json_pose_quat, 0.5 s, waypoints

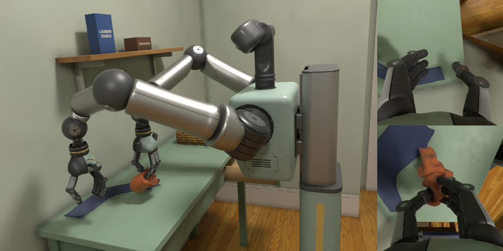R 491 62 910, 0 0 -100, -99 -10 0, 11, tips 0 -21 143, 23 2 145, 0 7 146, -23 2 144. L 592 283 911, -1 -2 -100, 33 94 -2, 49, tips 0 34 145, 23 -33 147, 0 -33 147, -23 -33 147. Base. Camera -117 1021 1362, 39 -89 -24, -92 -38 -8
{"right": {"position": [0.491, 0.062, 0.910], "rotation": [0.000, -0.743, 0.670, 0.003], "gripper": 0.011, "thumb": [0.000, -0.021, 0.143], "index": [0.023, 0.002, 0.145], "middle": [0.000, 0.007, 0.146], "ring": [-0.023, 0.002, 0.144]}, "left": {"position": [0.592, 0.283, 0.911], "rotation": [0.006, -0.169, -0.986, 0.010], "gripper": 0.049, "thumb": [0.000, 0.034, 0.145], "index": [0.023, -0.033, 0.147], "middle": [0.000, -0.033, 0.147], "ring": [-0.023, -0.033, 0.147]}, "base": [0.000, 0.000, 0.000]}

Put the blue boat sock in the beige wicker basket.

{"right": {"position": [0.488, 0.058, 0.911], "rotation": [0.000, -0.849, 0.528, 0.000], "gripper": 0.000, "thumb": [0.000, -0.010, 0.139], "index": [0.023, -0.003, 0.143], "middle": [0.000, -0.001, 0.143], "ring": [-0.023, -0.001, 0.143]}, "left": {"position": [0.626, 0.275, 0.906], "rotation": [0.004, -0.112, -0.994, 0.015], "gripper": 0.050}}
